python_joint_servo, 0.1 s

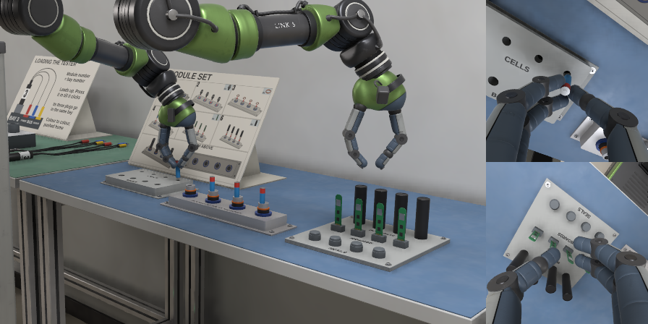R joints 17 0 95 -22 -66 -146, 473 -384 168, -9 1 -100, -65 75 7, 15, tips 0 -16 145, 12 16 147, -12 16 147. L joints 4 10 66 41 -65 96, 536 190 69, 1 1 -100, 43 -90 0, 0, tips 0 9 145, 12 -11 148, -12 -4 145. Torso joints 836. Base. Camera -533 -1002 388, 72 66 -20, 68 -73 2
right.servo_j([0.301, -0.003, 1.664, -0.392, -1.155, -2.541])
right.gripper.move(0.015)
right.move_thumb(0.000, -0.016, 0.145)
right.move_index(0.012, 0.016, 0.147)
right.move_middle(-0.012, 0.016, 0.147)
left.servo_j([0.074, 0.168, 1.155, 0.716, -1.133, 1.684])
left.gripper.move(0.000)
left.move_thumb(0.000, 0.009, 0.145)
left.move_index(0.012, -0.011, 0.148)
left.move_middle(-0.012, -0.004, 0.145)
torso.move(0.836)
base.move(0.000, 0.000, 0.000)

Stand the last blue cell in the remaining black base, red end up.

right.move_middle(-0.012, 0.015, 0.146)
left.servo_j([0.014, 0.130, 1.274, 0.681, -1.201, 1.825])
left.move_thumb(0.000, 0.003, 0.143)
left.move_index(0.012, -0.002, 0.144)
left.move_middle(-0.012, -0.005, 0.145)
